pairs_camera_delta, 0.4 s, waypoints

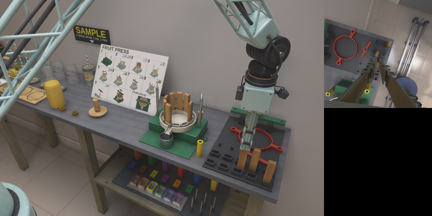R 294 118 871, 2 83 56, -34 53 -78, 20. Camera 737, -2 -83 -56

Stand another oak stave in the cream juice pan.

position x=+0 y=+26 z=+18 rotation rx=+0.1 ry=+0.1 rz=-0.2
